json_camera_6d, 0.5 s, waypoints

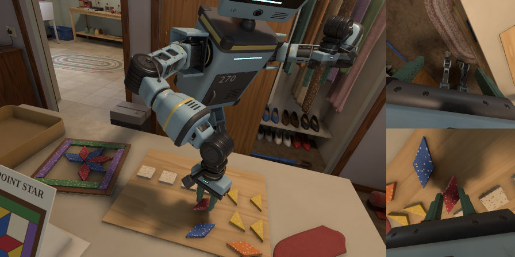R 38 227 664, -12 84 52, -76 -41 50, 34. L 495 -189 882, -11 84 52, -85 19 -49, 110. Base. Camera 1362, 11 -84 -53
{"right": {"position": [0.038, 0.227, 0.664], "rotation": [-0.638, 0.341, -0.690, -0.761, -0.415, 0.498], "gripper": 0.034}, "left": {"position": [0.495, -0.189, 0.882], "rotation": [0.517, 0.500, -0.695, -0.849, 0.192, -0.493], "gripper": 0.110}, "base": [0.000, 0.000, 0.000]}

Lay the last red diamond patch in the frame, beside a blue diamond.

{"right": {"position": [-0.072, 0.184, 0.675], "rotation": [-0.655, 0.332, -0.679, -0.747, -0.423, 0.514], "gripper": 0.031}, "left": {"position": [0.495, -0.189, 0.882], "rotation": [0.517, 0.500, -0.695, -0.849, 0.192, -0.492], "gripper": 0.110}, "base": [0.000, 0.000, 0.000]}
